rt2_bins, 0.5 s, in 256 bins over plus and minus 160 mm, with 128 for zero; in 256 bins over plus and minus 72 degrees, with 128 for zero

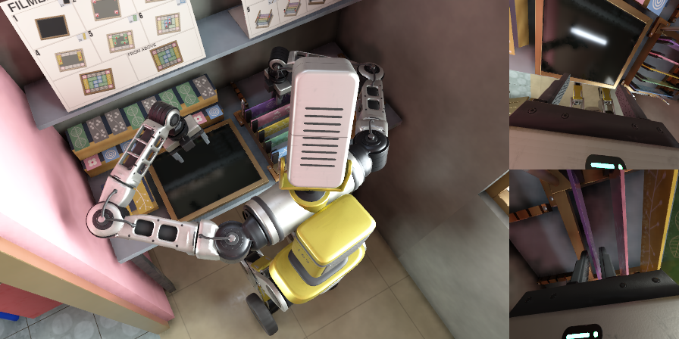R 484 -240 898, 0 0 -100, -99 11 0, 19. L 388 149 1048, -2 -21 -98, 0 -98 21, 85. Base. Camera -210 321 2049, 38 -25 -89, -57 -82 -1

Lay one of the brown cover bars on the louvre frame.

0 126 115 147 128 128 109 171 128 128 128 128 128 128 57 128 128 128
